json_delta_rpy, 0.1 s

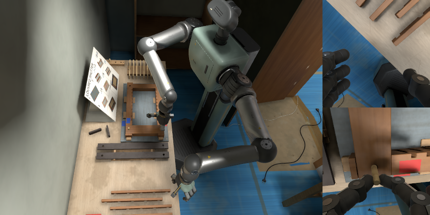R 384 109 90, -3 -9 -100, -32 -94 9, 4, tips 0 -12 144, 23 79 145, 0 10 146, -23 78 145. L 454 505 135, 0 -1 -100, 36 -93 1, 72, tips 0 46 145, 23 -44 147, 0 -44 146, -23 -44 147. Base. Camera 778 745 1289, -30 -51 -81, -91 40 9

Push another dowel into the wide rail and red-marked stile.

{"right": {"position": {"x": -0.7, "y": -0.1, "z": -2.5}, "grip": 0.00}}
